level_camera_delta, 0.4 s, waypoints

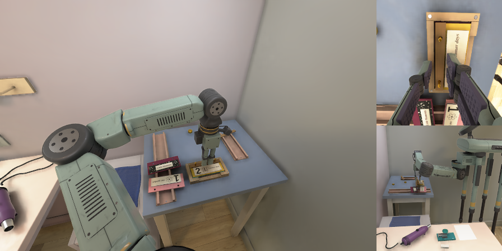R 70 438 365, 0 100 0, 25 0 -97, 24. Base. Camera 499, 0 60 80, 100 0 0

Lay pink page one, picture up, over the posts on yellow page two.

R463482484500424500520 B500500500
